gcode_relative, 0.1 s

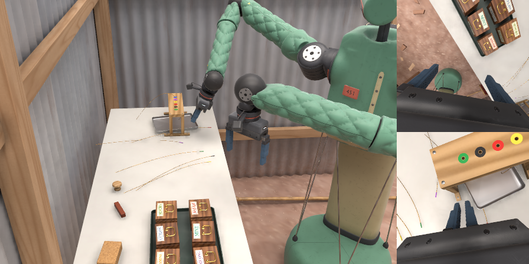R 399 -655 877, 27 -32 -91, -77 -64 0, 12. L 783 -115 1092, 0 0 -100, 0 -100 0, 110. Camera 1665 442 1740, -67 -56 -49, -65 76 0

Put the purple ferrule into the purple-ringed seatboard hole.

T1 G91 G1 X18.3 Y6.9 Z1.3 A2.6 B2.0 C-1.0 S12.0
T2 G91 G1 X0.0 Y0.7 Z0.1
